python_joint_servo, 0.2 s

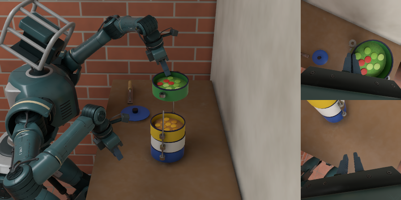R joints 96 81 -73 138 -81 84 23, 344 -247 920, 30 22 -93, 59 -81 0, 18. L joints 127 9 -93 68 -78 100 69, 517 32 1109, 36 9 -93, 19 -98 -2, 2. Torso joints 246. Base. Camera 490 -1352 1775, -2 87 -50, 100 3 0
right.servo_j([1.667, 1.410, -1.275, 2.406, -1.412, 1.464, 0.399])
right.gripper.move(0.018)
left.servo_j([2.222, 0.162, -1.619, 1.191, -1.363, 1.750, 1.203])
left.gripper.move(0.002)
torso.move(0.246)
base.move(0.000, 0.000, 0.000)

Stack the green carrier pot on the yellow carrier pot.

right.servo_j([1.667, 1.409, -1.274, 2.407, -1.412, 1.464, 0.400])
left.servo_j([2.226, 0.113, -1.624, 1.193, -1.351, 1.760, 1.334])
left.gripper.move(0.000)
